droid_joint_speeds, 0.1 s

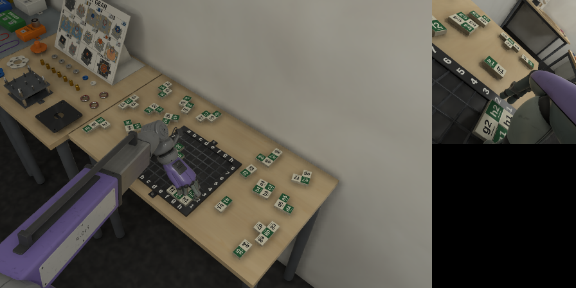R joints -9 75 145 -35 -90 115, 639 -17 838, -1 0 -100, -19 -98 0, 68, tips 15 6 122, 24 88 123, 6 89 123, -8 31 74, -17 31 65. Torso joints 702. Base. Camera 17 -455 1907, 59 32 -74, 50 -87 2

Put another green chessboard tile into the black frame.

[0.09, 0.04, 0.007, -0.01, -0.01, -0.06, 0.28, 0.000, 0.000, 0.000, 0.000, 0.000, 0.000, 0.000, 0.000, 0.000, 0.000, 0.000, 0.000, -0.004, 0.002, 0.010, 0.000, 0.000, 0.000, 0.00]
